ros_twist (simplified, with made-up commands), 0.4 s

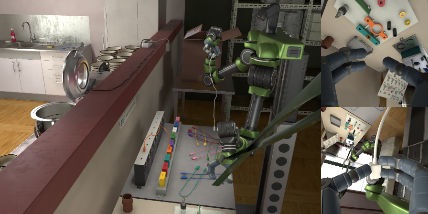R 332 -193 647, -22 71 -67, -80 -53 -28, 11, tips 0 -13 127, 12 15 131, -12 15 130. L 294 657 293, 36 20 -91, -65 75 -9, 25, tips 0 22 129, 12 -20 131, -12 -20 131. Base. Camera 360 1747 1097, 15 -91 -39, -99 -17 1

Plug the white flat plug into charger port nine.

right_twist: {linear: {x: -0.003, y: 0.000, z: -0.055}, angular: {x: 0.00, y: 0.00, z: 0.00}}
right_gripper: {position: 0.000}
right_thumb: {thumb_x: 0.000, thumb_y: 0.000, thumb_z: 0.000}
right_index: {index_x: 0.000, index_y: 0.000, index_z: 0.000}
right_middle: {middle_x: 0.000, middle_y: 0.000, middle_z: 0.000}
left_twist: {linear: {x: -0.002, y: -0.001, z: 0.001}, angular: {x: 0.00, y: 0.00, z: 0.00}}
left_gripper: {position: 0.025}
left_thumb: {thumb_x: 0.000, thumb_y: 0.000, thumb_z: 0.000}
left_index: {index_x: 0.000, index_y: 0.000, index_z: 0.000}
left_middle: {middle_x: 0.000, middle_y: 0.000, middle_z: 0.000}
cmd_vel: {linear: {x: 0.000, y: 0.000}, angular: {z: 0.000}}
